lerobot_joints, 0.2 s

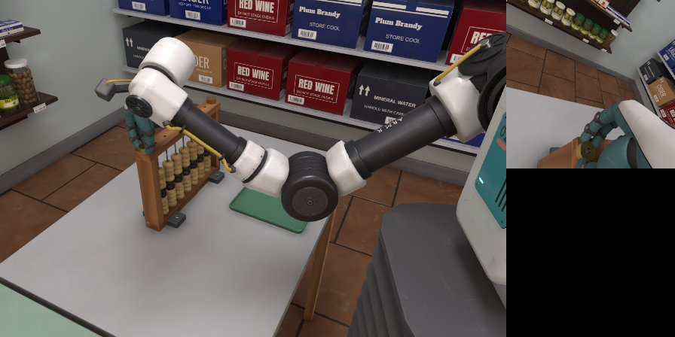R joints 46 -3 82 -29 -98 37, 601 -283 229, 0 1 -100, 68 -73 -1, 18, tips 14 31 124, 24 63 126, 6 64 125, -10 40 59, -21 39 53. Torso joints 370. Base. Camera 340 381 650, 4 -82 -57, -100 -8 4
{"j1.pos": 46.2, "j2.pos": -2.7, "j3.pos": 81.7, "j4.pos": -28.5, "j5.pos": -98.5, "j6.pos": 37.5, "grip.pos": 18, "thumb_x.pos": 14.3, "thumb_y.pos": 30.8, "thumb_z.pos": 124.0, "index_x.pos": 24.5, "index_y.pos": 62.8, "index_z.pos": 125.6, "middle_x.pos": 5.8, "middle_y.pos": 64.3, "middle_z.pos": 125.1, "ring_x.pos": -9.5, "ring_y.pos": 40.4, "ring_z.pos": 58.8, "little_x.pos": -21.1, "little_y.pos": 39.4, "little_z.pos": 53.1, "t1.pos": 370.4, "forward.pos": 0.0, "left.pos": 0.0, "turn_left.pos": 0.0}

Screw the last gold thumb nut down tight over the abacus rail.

{"j1.pos": 51.8, "j2.pos": -5.6, "j3.pos": 68.1, "j4.pos": -40.8, "j5.pos": -104.6, "j6.pos": 61.5, "grip.pos": 3, "thumb_x.pos": 16.3, "thumb_y.pos": 43.0, "thumb_z.pos": 120.8, "index_x.pos": 23.0, "index_y.pos": 55.3, "index_z.pos": 123.4, "middle_x.pos": 5.6, "middle_y.pos": 56.9, "middle_z.pos": 122.4, "ring_x.pos": -9.6, "ring_y.pos": 41.2, "ring_z.pos": 57.2, "little_x.pos": -21.0, "little_y.pos": 40.1, "little_z.pos": 52.2, "t1.pos": 370.4, "forward.pos": -0.1, "left.pos": 0.0, "turn_left.pos": 0.0}
